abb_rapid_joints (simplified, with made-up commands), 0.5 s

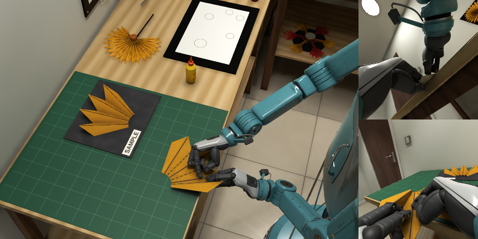R joints 33 12 -60 73 29 -7 56, 496 93 9, 3 82 -57, 97 11 21, 0, tips 21 44 80, 19 38 120, 6 43 74. L joints 11 4 -57 62 71 82 -56, 450 101 4, 90 27 -34, -33 -10 -94, 1, tips 15 -38 125, 24 -54 126, 6 -53 126. Torso joints 298. Base. Camera 316 756 1196, 20 -57 -80, -95 -32 -1
T_ROB_R: MoveAbsJ [32.9,12.2,-59.7,72.7,29.4,-6.6,56.1], v10, fine, tool0;
T_ROB_R: g_MoveTo 0.0;
T_ROB_R: Set_thumb [21.3,43.9,80.4];
T_ROB_R: Set_index [19.3,38.0,120.1];
T_ROB_R: Set_middle [6.1,43.2,74.3];
T_ROB_L: MoveAbsJ [10.8,3.7,-56.6,61.7,70.6,82.3,-55.8], v10, fine, tool0;
T_ROB_L: g_MoveTo 0.6;
T_ROB_L: Set_thumb [14.7,-38.0,125.4];
T_ROB_L: Set_index [24.3,-53.6,126.4];
T_ROB_L: Set_middle [6.1,-53.5,126.5];
Set_torso [298.4];
Set_base [0.0,0.0,0.0];

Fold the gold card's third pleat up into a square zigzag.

T_ROB_R: MoveAbsJ [32.8,12.2,-59.9,72.5,29.3,-6.7,56.1], v10, fine, tool0;
T_ROB_R: Set_thumb [21.4,44.3,80.2];
T_ROB_R: Set_index [18.1,37.9,120.3];
T_ROB_R: Set_middle [5.8,43.0,74.5];
T_ROB_L: MoveAbsJ [10.8,3.7,-56.6,61.7,70.7,82.3,-55.8], v10, fine, tool0;
T_ROB_L: g_MoveTo 0.0;
T_ROB_L: Set_thumb [18.0,-64.8,113.3];
T_ROB_L: Set_index [20.7,-41.0,120.5];
T_ROB_L: Set_middle [5.3,-40.4,118.2];
Set_base [0.1,0.0,0.0];
